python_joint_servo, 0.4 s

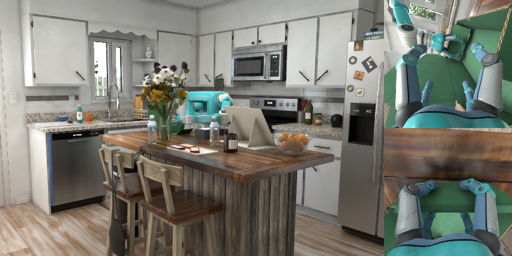R joints 103 39 -106 93 -73 63 111, 471 -121 969, 0 -1 -100, -71 71 -1, 62, tips 0 -38 123, 38 0 123, 0 38 123, -38 0 123. L joints 49 49 -53 89 -28 49 149, 475 81 1043, -4 -99 -10, -85 9 -52, 106, tips 0 61 124, 58 0 125, 0 -58 126, -58 0 126. Torso joints 490. Base. Camera 2311 2411 1340, -65 -75 -12, -75 66 0
right.servo_j([1.797, 0.678, -1.858, 1.616, -1.266, 1.094, 1.942])
right.gripper.move(0.062)
right.move_thumb(0.000, -0.038, 0.123)
right.move_index(0.038, 0.000, 0.123)
right.move_middle(0.000, 0.038, 0.123)
right.move_ring(-0.038, 0.000, 0.123)
left.servo_j([0.851, 0.862, -0.929, 1.556, -0.482, 0.850, 2.605])
left.gripper.move(0.106)
left.move_thumb(0.000, 0.061, 0.124)
left.move_index(0.058, 0.000, 0.125)
left.move_middle(0.000, -0.058, 0.126)
left.move_ring(-0.058, 0.000, 0.126)
torso.move(0.490)
base.move(0.000, 0.000, 0.000)

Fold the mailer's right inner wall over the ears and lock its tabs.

right.servo_j([1.796, 0.677, -1.858, 1.614, -1.265, 1.094, 1.941])
right.move_thumb(0.000, -0.038, 0.122)
right.move_ring(-0.037, 0.000, 0.123)
left.servo_j([0.814, 0.866, -0.907, 1.595, -0.520, 0.824, 2.504])
left.gripper.move(0.118)
left.move_thumb(0.000, 0.065, 0.123)
left.move_index(0.066, 0.000, 0.123)
left.move_middle(0.000, -0.066, 0.124)
left.move_ring(-0.067, 0.000, 0.123)
